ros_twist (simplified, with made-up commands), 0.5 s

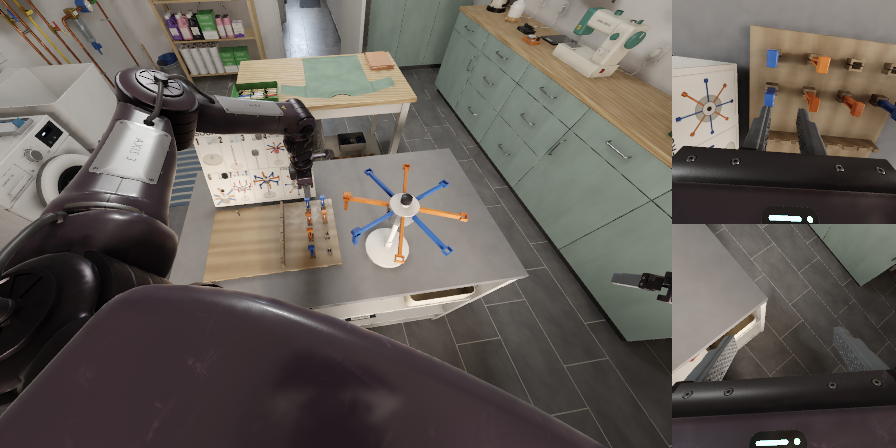R 432 -466 1226, 51 -23 -83, -12 -97 20, 110. L 574 315 1007, 0 -1 -100, -85 -52 0, 29. Base. Head 22 57. Camera 121 25 1614, 50 20 -84, 37 -93 0

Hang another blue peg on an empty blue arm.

right_twist: {linear: {x: 0.000, y: 0.000, z: 0.000}, angular: {x: 0.00, y: 0.00, z: 0.00}}
right_gripper: {position: 0.110}
left_twist: {linear: {x: 0.026, y: 0.036, z: -0.032}, angular: {x: 0.01, y: 0.02, z: -0.04}}
left_gripper: {position: 0.029}
cmd_vel: {linear: {x: 0.000, y: 0.000}, angular: {z: 0.000}}
head: {pan: 0.00, tilt: 0.00}
